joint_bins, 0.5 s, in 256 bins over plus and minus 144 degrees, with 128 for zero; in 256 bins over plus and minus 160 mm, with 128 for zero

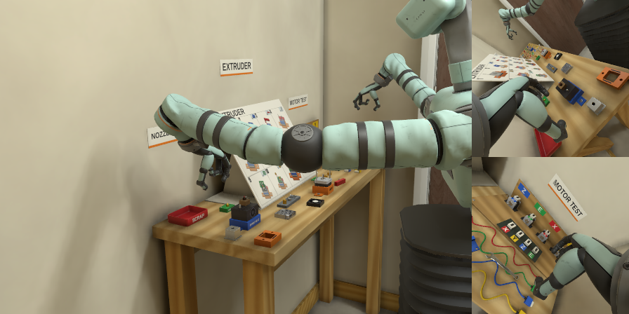R joints -6 80 70 58 111 -115 5, 294 -767 190, 0 0 -100, 97 -23 0, 36, tips 13 5 97, 13 71 96, 5 37 63. L joints 92 31 -32 36 141 -134 -36, 633 140 122, 0 0 -100, 37 93 0, 36, tips 13 -5 97, 13 -72 96, 5 -37 63. Torso joints 164. Base. Camera 295 1050 404, 29 -93 -22, -96 -29 -4

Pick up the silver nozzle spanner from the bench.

131 122 124 128 122 135 121 48 129 137 127 129 119 128 128 128 128 128 128 128 128 128 128 128 28 129 115 128 129 140 127 128 128 128 128 128 128 128
